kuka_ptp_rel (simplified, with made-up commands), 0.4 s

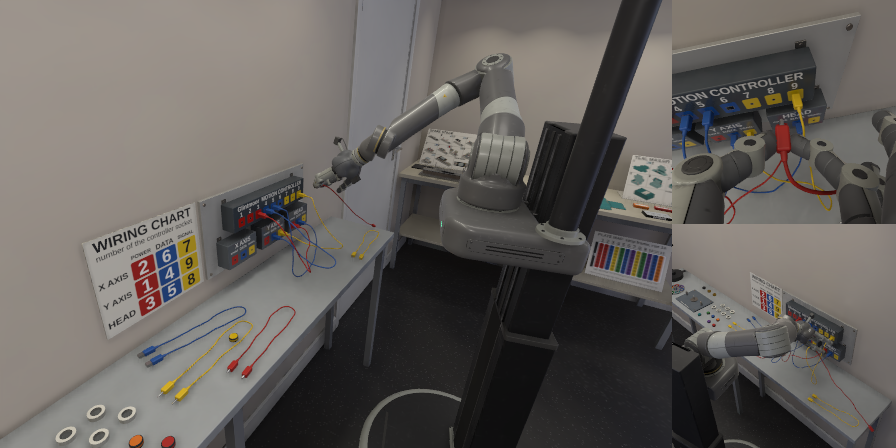R joints 97 60 73 137 48 -46 29, 562 -263 1133, 73 -22 -65, -41 -90 -16, 8, tips 0 -18 174, 30 96 176, 0 13 177, -30 96 176. Torso joints 949. Base. Camera 250 907 1523, 19 -89 -41, -97 -23 6

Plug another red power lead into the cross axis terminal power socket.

PTP_REL {A1 -16.49, A2 -5.55, A3 -5.94, A4 6.21, A5 12.15, A6 -20.14, A7 8.17}
GRIP(0.0)
SET_torso({t1 -1.5})
